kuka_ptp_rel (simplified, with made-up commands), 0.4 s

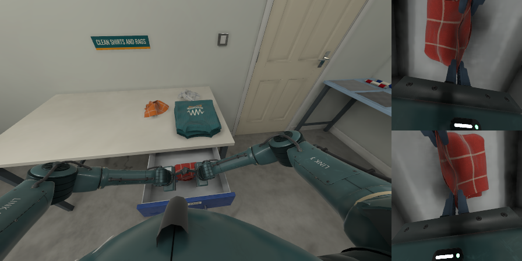R joints 65 18 -122 78 36 -35 8, 468 -53 694, 37 22 -90, 93 0 38, 7. L joints 60 21 -113 80 35 -39 0, 463 58 694, 37 -21 -90, -92 1 -38, 5. Torso joints 447. Base. Head -7 43. Camera 112 -10 1380, 73 -9 -68, -12 -99 0

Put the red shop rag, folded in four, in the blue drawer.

R: PTP_REL {A1 -1.12, A2 -0.09, A3 0.06, A4 -0.26, A5 -0.84, A6 0.09, A7 0.46}
R: GRIP(7.4)
L: PTP_REL {A1 -1.13, A2 -0.06, A3 0.05, A4 -0.02, A5 -1.16, A6 -0.12, A7 0.74}
L: GRIP(0.0)
